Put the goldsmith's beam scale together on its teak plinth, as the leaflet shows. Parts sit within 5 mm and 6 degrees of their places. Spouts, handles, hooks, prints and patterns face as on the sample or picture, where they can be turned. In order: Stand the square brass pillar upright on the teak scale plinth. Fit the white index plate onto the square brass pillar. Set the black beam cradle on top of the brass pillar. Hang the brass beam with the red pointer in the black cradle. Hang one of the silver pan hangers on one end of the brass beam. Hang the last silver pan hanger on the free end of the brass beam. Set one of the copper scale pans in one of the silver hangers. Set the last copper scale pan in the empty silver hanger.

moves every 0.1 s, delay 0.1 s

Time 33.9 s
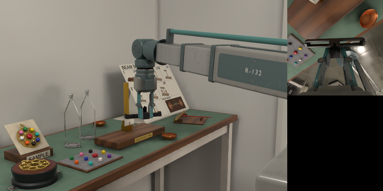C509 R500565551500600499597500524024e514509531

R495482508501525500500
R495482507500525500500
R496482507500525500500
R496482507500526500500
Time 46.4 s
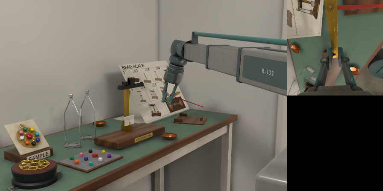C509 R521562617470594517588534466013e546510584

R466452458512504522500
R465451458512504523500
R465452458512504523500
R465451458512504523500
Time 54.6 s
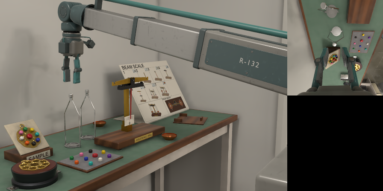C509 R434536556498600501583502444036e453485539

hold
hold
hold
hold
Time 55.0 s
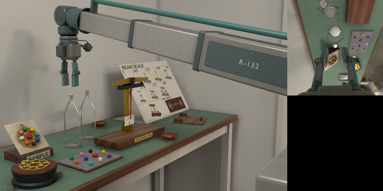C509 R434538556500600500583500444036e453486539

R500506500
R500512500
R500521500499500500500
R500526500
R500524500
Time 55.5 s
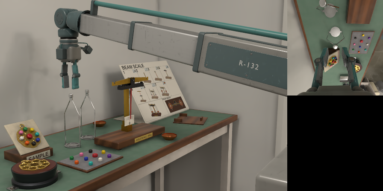C509 R434542556500600500583500444035e453491540

R500519500
R500511500
hold
hold
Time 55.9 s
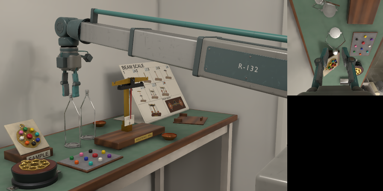C509 R434548556500600500583500444036e453495540

hold
R500500500500500500465
hold
hold
hold
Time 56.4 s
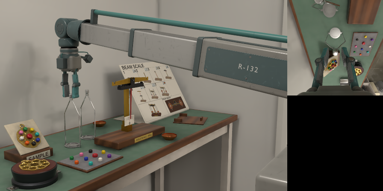C509 R434548556500600500583500444024e453495540

hold
hold
R500499500
R500494500
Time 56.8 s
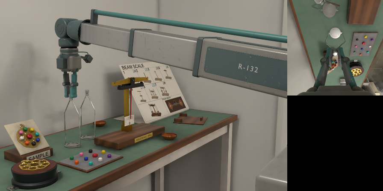C509 R434548556500600500583500444014e453495540

R502488500
R511478497
R522471492500501500500
R537468487500502500500
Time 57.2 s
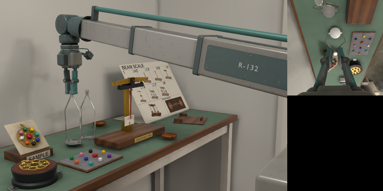C509 R437543555500600500583500444014e455490539

R549469482500503500500
R556471480500503500500
R558473481500503500500
R555477489500503500500
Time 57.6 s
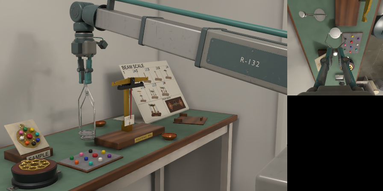C509 R453533549500600500581500441014e471482533

R548484498
R536491507
R524497511
R512500509
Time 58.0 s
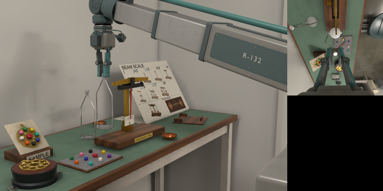C509 R466529550499600500580500440014e483479533

hold
hold
R500500501
hold
hold
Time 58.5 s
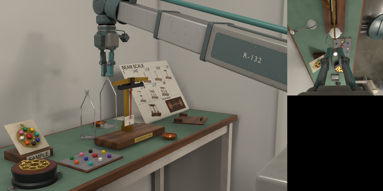C509 R468529551500600500580500440014e484479534

R503500504500501500500
R507500508
R512501515
R514502519
R513506517500501500500
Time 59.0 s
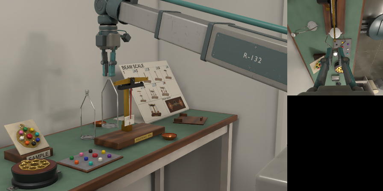C509 R470529554500600500579500439014e487479537

R509509512
R505511506
R502511502
R501510501
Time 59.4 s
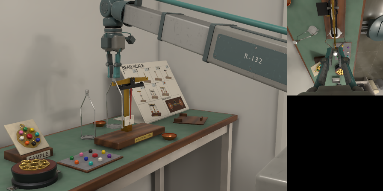C509 R473532558500600500579500438014e489482540

R500508500
hold
hold
hold
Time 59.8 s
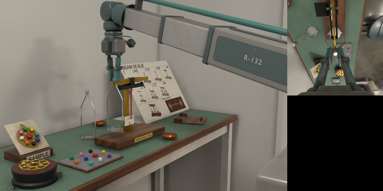C509 R473535558500600500579500438014e489484540

hold
R500500500500500500521
hold
hold
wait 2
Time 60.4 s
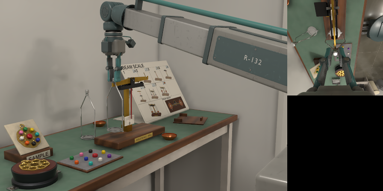C509 R473535558500600500579500438028e489484540

hold
R500497500
R500491500
R496482504
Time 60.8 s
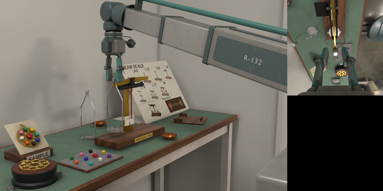C509 R473534558500600500579500438035e489483540

R489474509500499500500
R477478519
R463491530500498500500
R453505539
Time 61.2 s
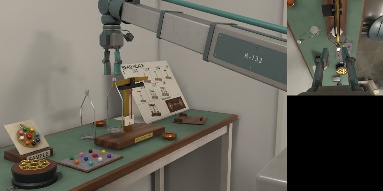C509 R470528560500600500579500439035e486478542

R447513543500498500500
R447518542
R451520539500498500500
R462522531
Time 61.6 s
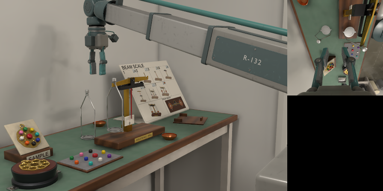C509 R452531574500600499580500440035e467480558

R477522520
R490517509
R497510502
R499505500501500500500
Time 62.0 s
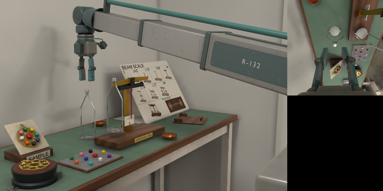C509 R445537581500600499581500441035e461486563

hold
hold
hold
R500505500
